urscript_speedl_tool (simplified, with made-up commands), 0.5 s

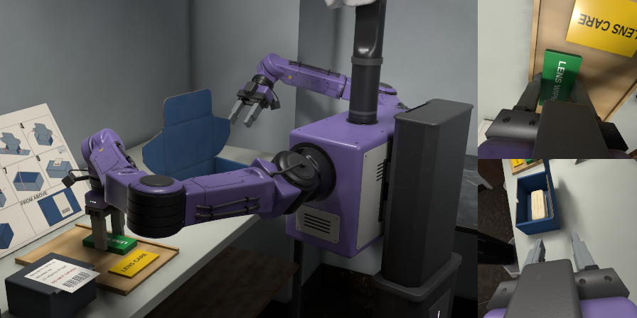R 8 468 1709, -47 64 -61, -78 2 63, 50. L -285 607 1212, 0 100 1, -40 1 -91, 55. Base. Camera 1475, 0 33 95, 100 -1 0

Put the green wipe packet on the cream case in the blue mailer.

right: speedl(in_tool([0.000, 0.000, 0.000, 0.00, 0.00, 0.00]), a=5)
right: rq_move(120)
left: speedl(in_tool([0.001, -0.004, -0.089, 0.00, 0.00, -0.02]), a=5)
left: rq_move(134)
set_base([0.000, 0.000, 0.000])
